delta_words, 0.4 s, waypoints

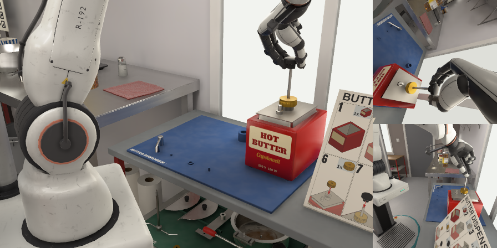R 275 239 980, 47 84 26, -51 2 86, 28, tips 18 39 176, 34 86 177, 9 91 178, -15 61 80, -31 60 72. Base. Camera 552, -1 39 92, 100 3 0

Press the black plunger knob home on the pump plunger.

R down 24 tipaway 0 close 16t504527492i498492497m499484493r500500500l501499500 B500500500
